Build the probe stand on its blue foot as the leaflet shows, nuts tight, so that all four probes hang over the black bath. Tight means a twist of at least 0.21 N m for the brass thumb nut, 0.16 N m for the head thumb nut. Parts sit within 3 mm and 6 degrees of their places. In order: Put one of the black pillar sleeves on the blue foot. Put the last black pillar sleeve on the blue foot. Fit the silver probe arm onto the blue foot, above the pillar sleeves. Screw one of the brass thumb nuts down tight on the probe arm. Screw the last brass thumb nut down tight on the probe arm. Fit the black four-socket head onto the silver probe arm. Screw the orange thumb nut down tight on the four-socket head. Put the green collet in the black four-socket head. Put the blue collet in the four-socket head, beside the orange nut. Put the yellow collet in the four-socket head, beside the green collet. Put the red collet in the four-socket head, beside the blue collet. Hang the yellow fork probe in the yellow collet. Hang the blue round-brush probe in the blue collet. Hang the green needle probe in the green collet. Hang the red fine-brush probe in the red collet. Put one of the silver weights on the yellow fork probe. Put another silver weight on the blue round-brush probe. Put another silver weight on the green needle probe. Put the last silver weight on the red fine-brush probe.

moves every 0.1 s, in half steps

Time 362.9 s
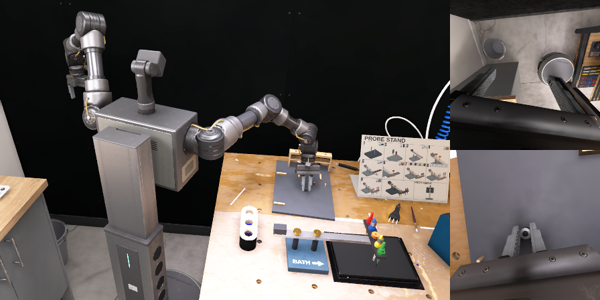C530 R603760605499594466400500501020e549660620 L319682684500600500592500461110e361579640

R500498500
R500484500
R500470500
R500464500
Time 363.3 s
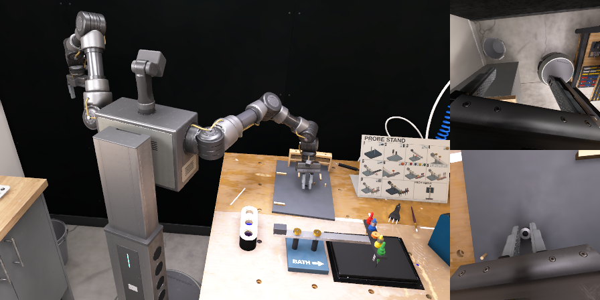C530 R603757605499594466400500501020e548657620 L319682684500600500592500461110e361579640

R499466498
R499480498
R500492500
hold
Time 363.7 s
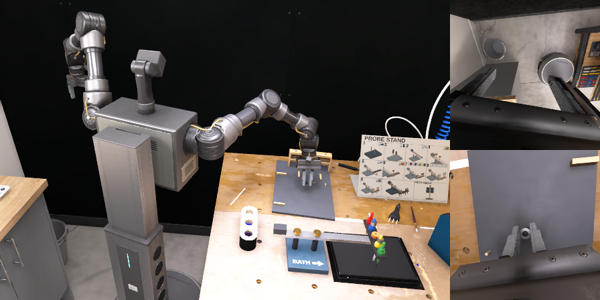C530 R603753605500594466400500501020e547654621 L319682684500600500592500461110e361579640

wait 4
R499500498
hold
hold
hold
